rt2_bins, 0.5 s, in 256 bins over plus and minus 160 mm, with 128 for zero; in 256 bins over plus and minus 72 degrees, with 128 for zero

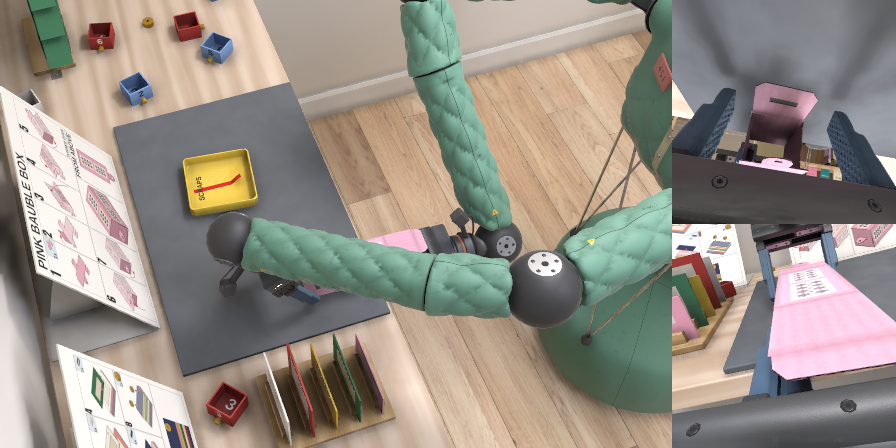R 759 142 36, 100 0 1, 0 -100 0, 0. L 911 115 35, -56 0 -83, 0 -100 0, 78. Base. Camera 1113 1063 1534, -16 -57 -81, -96 29 -1

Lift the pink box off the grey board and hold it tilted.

0 127 128 128 128 128 128 255 87 128 129 128 98 128 75 128 128 128
